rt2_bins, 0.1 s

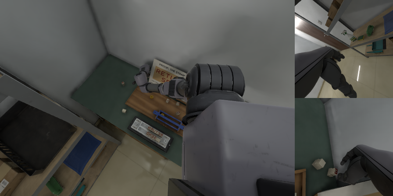R 243 -681 843, -38 -32 -87, 35 -92 19, 14, tips 15 27 125, 22 67 126, 5 44 74, -11 40 66, -27 38 59. L 277 281 933, -1 34 -94, -92 -37 -13, 96, tips 15 12 123, 26 -105 124, 5 -106 125, -16 -106 122, -40 -102 103. Base. Head -83 66. Camera 167 -59 1751, 5 -40 -91, -99 -12 0

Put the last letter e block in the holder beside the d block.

0 128 128 128 128 128 128 218 128 128 128 128 128 128 128 128 128 128 128 128 128 128 128 128 128 128 128 128 128 0 128 128 128 128 128 128 128 128 128 128 128 128 128 128 128 128 128 128 128 128
